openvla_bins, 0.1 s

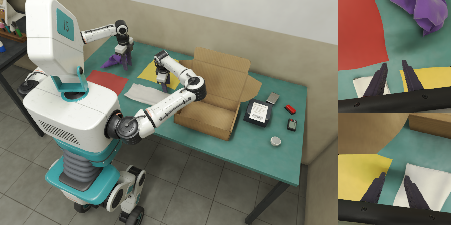R -15 -153 1389, 8 45 89, -28 87 -41, 50. L -251 -284 1430, 0 63 78, 39 -71 58, 39. Base. Camera 1018, 1 -63 -77

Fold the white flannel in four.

125 127 125 125 122 119 100 128 128 128 128 128 128 79 128 128 128
